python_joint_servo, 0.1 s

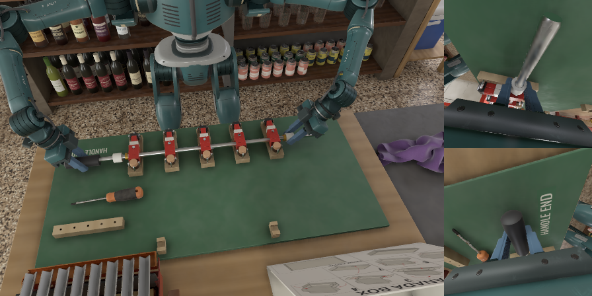R joints 90 71 -111 89 -67 65 98, 440 -378 861, 0 36 -93, -100 -1 0, 31. L joints 90 67 -115 96 -52 53 98, 436 266 866, 0 -60 -80, 100 1 0, 25. Torso joints 393. Base. Camera 1060 -47 1655, -61 9 -79, 15 99 0
right.servo_j([1.579, 1.245, -1.943, 1.549, -1.167, 1.127, 1.711])
right.gripper.move(0.031)
left.servo_j([1.572, 1.164, -2.008, 1.668, -0.905, 0.921, 1.713])
left.gripper.move(0.025)
torso.move(0.393)
base.move(0.000, 0.000, 0.000)

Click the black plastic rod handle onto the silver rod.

right.servo_j([1.571, 1.250, -1.937, 1.522, -1.150, 1.139, 1.670])
right.gripper.move(0.000)
left.servo_j([1.560, 1.170, -2.000, 1.651, -0.886, 0.934, 1.682])
left.gripper.move(0.001)
